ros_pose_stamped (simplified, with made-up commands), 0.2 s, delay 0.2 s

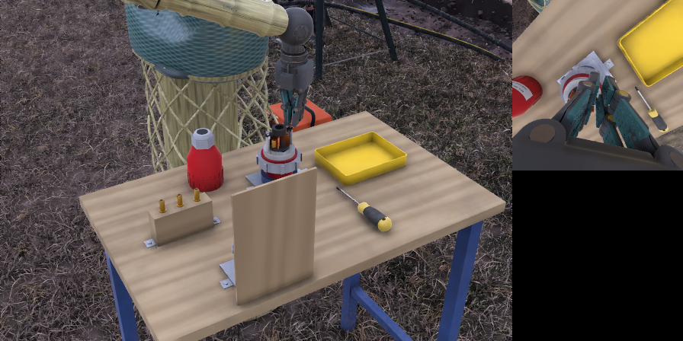R 604 -116 171, 0 1 -100, 85 52 0, 8. Base. Camera 1723 -943 913, -71 45 -54, 55 84 -2
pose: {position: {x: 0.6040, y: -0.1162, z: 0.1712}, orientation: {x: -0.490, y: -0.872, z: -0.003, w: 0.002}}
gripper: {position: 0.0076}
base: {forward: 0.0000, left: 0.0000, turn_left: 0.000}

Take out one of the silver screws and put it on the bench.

pose: {position: {x: 0.6027, y: -0.1175, z: 0.1733}, orientation: {x: -0.455, y: -0.890, z: -0.003, w: 0.002}}
gripper: {position: 0.0052}
base: {forward: -0.0001, left: 0.0000, turn_left: 0.000}
